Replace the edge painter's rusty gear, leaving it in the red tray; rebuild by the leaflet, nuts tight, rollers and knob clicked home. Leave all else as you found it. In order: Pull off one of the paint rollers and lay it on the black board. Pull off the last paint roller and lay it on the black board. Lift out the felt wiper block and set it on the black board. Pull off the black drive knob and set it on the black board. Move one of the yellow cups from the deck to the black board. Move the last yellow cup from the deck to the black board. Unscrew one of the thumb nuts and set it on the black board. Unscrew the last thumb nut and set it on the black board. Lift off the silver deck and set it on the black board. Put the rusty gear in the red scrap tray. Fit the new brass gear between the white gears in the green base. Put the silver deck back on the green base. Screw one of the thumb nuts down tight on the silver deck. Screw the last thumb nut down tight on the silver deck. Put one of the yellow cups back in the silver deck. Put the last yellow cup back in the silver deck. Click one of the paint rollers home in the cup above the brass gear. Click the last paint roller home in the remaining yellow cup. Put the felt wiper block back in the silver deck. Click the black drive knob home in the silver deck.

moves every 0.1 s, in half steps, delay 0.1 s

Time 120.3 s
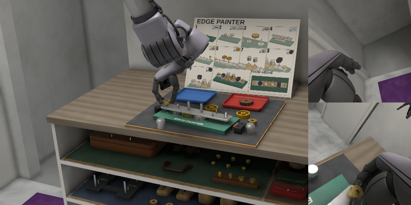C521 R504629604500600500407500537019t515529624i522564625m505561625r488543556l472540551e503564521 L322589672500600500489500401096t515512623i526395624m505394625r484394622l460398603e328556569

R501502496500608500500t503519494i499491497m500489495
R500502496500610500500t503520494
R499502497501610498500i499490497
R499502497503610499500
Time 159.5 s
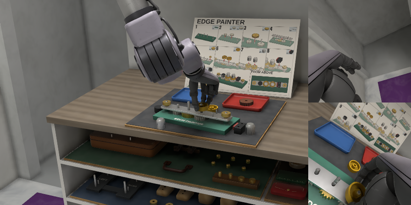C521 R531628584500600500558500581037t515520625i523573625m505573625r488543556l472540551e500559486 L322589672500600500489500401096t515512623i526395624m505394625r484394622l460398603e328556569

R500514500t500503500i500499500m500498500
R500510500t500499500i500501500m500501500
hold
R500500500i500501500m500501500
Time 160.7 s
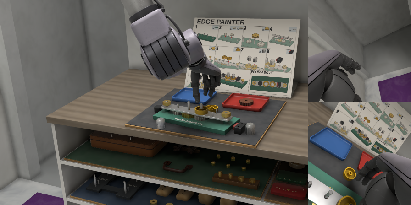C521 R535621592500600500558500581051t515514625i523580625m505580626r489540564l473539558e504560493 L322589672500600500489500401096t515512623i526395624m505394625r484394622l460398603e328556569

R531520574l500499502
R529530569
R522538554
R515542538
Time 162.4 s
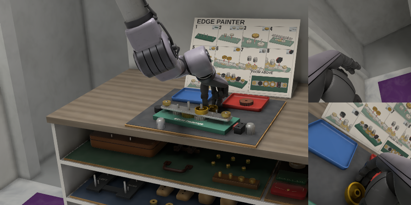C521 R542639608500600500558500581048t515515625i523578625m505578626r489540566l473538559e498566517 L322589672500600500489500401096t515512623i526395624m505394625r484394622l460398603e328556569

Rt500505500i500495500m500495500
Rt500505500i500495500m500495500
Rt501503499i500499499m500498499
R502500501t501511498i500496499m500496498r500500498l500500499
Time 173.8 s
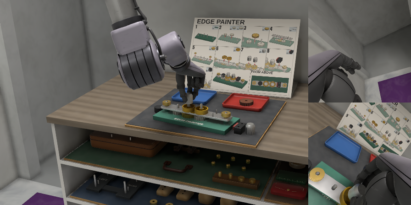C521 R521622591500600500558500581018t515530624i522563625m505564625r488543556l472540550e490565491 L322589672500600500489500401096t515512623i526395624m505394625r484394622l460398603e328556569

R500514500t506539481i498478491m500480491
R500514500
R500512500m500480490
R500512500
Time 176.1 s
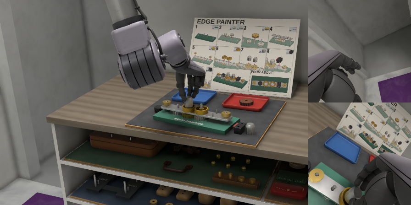C521 R521619590500600500558500581025t516526624i522566624m505566624r488543556l472540550e491564490 L322589672500600500489500401096t515512623i526395624m505394625r484394622l460398603e328556569

R548480465t499492501i501509501m500509501r500498506l501498505
R570490452t499492501i501510501m500510501r500497507l501498506
R579498445i501506500m500506500r500499505l500499505
R583504442i500502500m500502500r500500504l500500504
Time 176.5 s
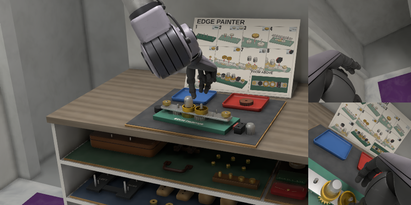C521 R534616582500600500558500581045t515517624i523577625m505577625r489540563l473538557e510552481 L322589672500600500489500401096t515512623i526395624m505394625r484394622l460398603e328556569

R583508440
R583512442l500500501
R580516443
R580524443
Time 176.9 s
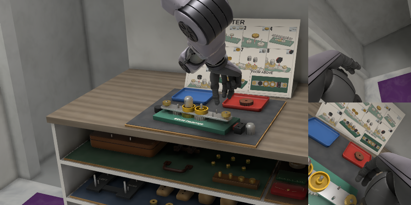C521 R548618571500600500558500581046t515516624i523577625m505577625r489540566l473538559e524537477 L322589672500600500489500401096t515512623i526395624m505394625r484394622l460398603e328556569

R577532444
R562538456
R545540468
R527538480
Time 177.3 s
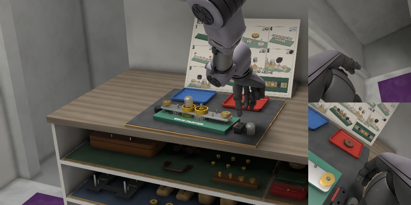C521 R563625561500600500558500581046t515516624i523577625m505577625r489540566l473538559e531529477 L323589672500600500489500401096t515512623i526395624m505394625r484394622l460398603e328556569

R512530492
R503518499
hold
hold
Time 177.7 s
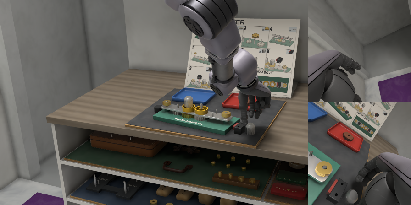C521 R565630559500600500558500581046t515516624i523577625m505577625r489540566l473538559e527534477 L322589672500600500489500401096t515512623i526395624m505394625r484394622l460398603e328556569

hold
R501508498t500502500i500498500m500499500
R501516498t500505500i500495500m500495500
R501526498t500505500
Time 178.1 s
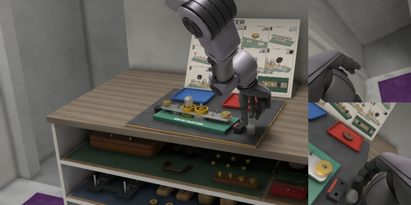C521 R565631559500600500558500581044t515517625i523575625m505576625r489540566l473538559e526535477 L322589672500600500489500401096t515512623i526395624m505394625r484394622l460398603e328556569

R500530500t500501500i500499500m500500501
R499526502t500509498i500496499m500497499r500500499
R498520499t500501500i500499500m500498500r500500501
R501512498t500505499i500497500m500496499r500499500
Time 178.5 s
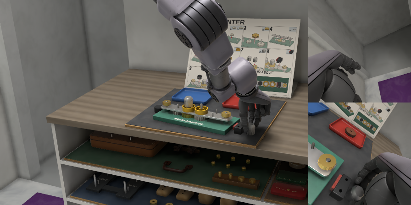C521 R565636559500600500558500581032t515524624i523571625m505572625r489540565l473538559e522541479 L322589672500600500489500401096t515512623i526395624m505394625r484394622l460398603e328556569

R500506500t501513497i499493499m500493498r500500497l500500498
Rt500501500i500498500m500498500r500500501l500500501
R500502500m500497501r500500501
Rt500502500i500498500m500499500l500500501
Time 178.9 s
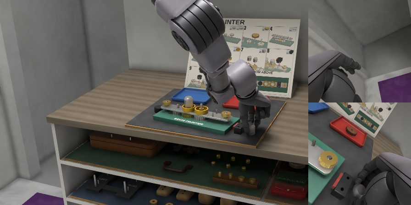C521 R565638559500600500558500581026t515527624i522568625m505568625r489540566l473538559e521542480 L322589672500600500489500401096t515512623i526395624m505394625r484394622l460398603e328556569

R500502500t501516496i499491498m500493498r500500498l500500498
Rt503528490i499485496m500488495r500500497
Rt502522493i499488497m500490496r500500497l500500497
Rt502522492i499487496m500488495r500500497
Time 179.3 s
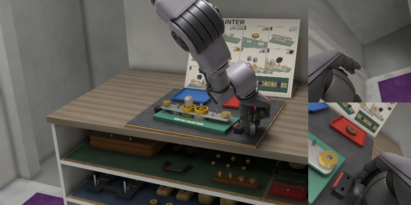C521 R565638559500600500558500581019t515531623i522566625m505566624r489540563l473538558e521543480 L322589672500600500489500401096t515512623i526395624m505394625r484394622l460398603e328556569

Rm500488496r500500497l500500498
Rt503524491i499486496r500500497l500500498
Rt503525491m500487496r500501497l500500498
R502500501m500487495r500501497l500501498
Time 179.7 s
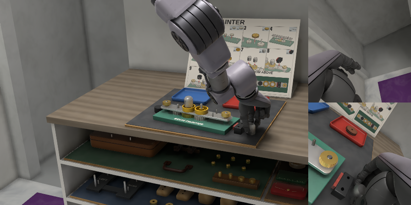C521 R565638559500600500558500581019t515531623i522565625m505565625r489540559l473538555e521543480 L322589672500600500489500401096t515512623i526395624m505394625r484394622l460398603e328556569

Rt503526490l500501498
R500498500t503527489i499486495r500501498l500501498
R500494500m500487494l500501498
R500488500
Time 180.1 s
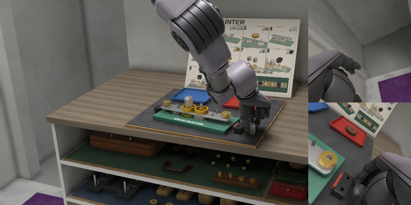C521 R565638559500600500558500581019t515531623i522564625m505565625r488542556l472539552e521542480 L322589672500600500489500401096t515512623i526395624m505394625r484394622l460398603e328556569

R500482500t504527489r500501499l500501499
R497468503
R488452508
R470442523
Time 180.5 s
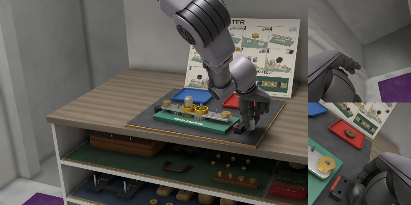C521 R565633559500600500558500581019t515531623i522564625m505565624r488543556l472540551e523539478 L322589672500600500489500401096t515512623i526395624m505394625r484394622l460398603e328556569

R451440537
R429448550
R417460558
R409472563
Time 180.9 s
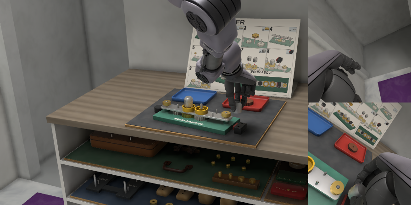C521 R554621567500600500558500581019t515531623i522565625m505565624r488543555l472540551e528532477 L323589672500600500489500401096t515512623i526395624m505394625r484394622l460398603e328556569

R411482564
R420492557
R432500549
R453506533
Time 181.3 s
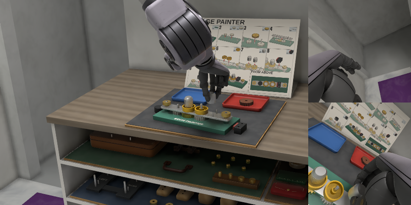C521 R535618581500600500559500581019t515531623i522565625m505565624r488543555l472540551e510551481 L322589672500600500489500401096t515512623i526395624m505394625r484394622l460398603e328556569

R471508521
R487506510
hold
hold
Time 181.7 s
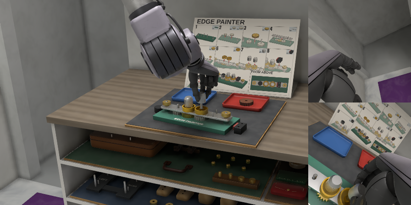C521 R531620584500600500558500581019t515531623i522565625m505565624r488543555l472540551e504556484 L322589672500600500489500401096t515512623i526395624m505394625r484394622l460398603e328556569

hold
R500504500
R500508500
R500508500
